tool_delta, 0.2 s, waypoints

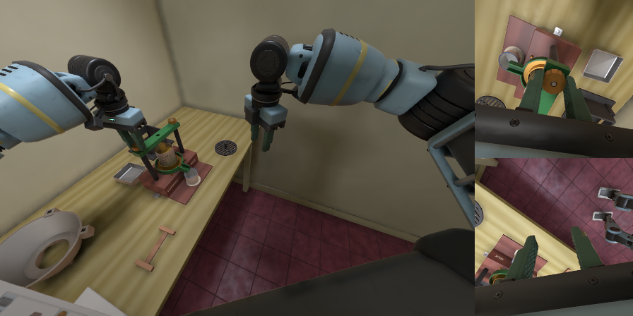R 66 290 358, 0 100 0, 49 0 -87, 46. L -320 326 384, -1 100 0, -97 -1 22, 28. Base. Head -12 45. Camera 570, 0 71 71, 100 0 0

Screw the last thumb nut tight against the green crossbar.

R500500500 L500499500500500499512 B500500500 E501500
